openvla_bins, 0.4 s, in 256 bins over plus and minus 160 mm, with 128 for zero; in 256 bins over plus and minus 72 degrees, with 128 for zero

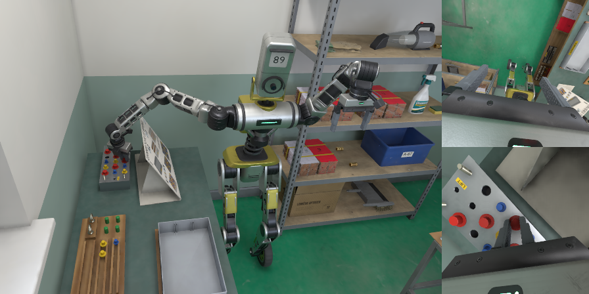R -497 59 1716, 3 63 78, 95 23 -22, 19. L 453 -71 1177, -7 83 56, -97 6 -21, 110. Base. Camera 1109, 7 -83 -56

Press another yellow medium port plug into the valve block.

128 127 127 128 128 128 75 128 128 128 128 128 128 255 128 128 128
